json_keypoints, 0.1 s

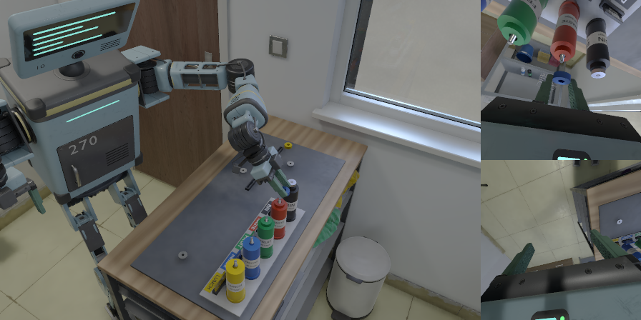R 375 -333 358, 9 1 -100, -17 99 -1, 110. L 634 304 220, 55 28 -79, -45 89 0, 31. Base. Camera 1141 -373 1025, -55 54 -64, 70 72 0
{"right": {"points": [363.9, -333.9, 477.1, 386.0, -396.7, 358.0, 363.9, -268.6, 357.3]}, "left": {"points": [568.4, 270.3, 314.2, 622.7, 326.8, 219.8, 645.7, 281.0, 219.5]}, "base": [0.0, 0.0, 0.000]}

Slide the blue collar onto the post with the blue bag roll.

{"right": {"points": [363.6, -334.0, 477.6, 385.9, -396.7, 358.4, 363.7, -268.6, 357.8]}, "left": {"points": [577.7, 223.3, 314.9, 637.0, 273.1, 220.5, 654.9, 231.3, 220.7]}}
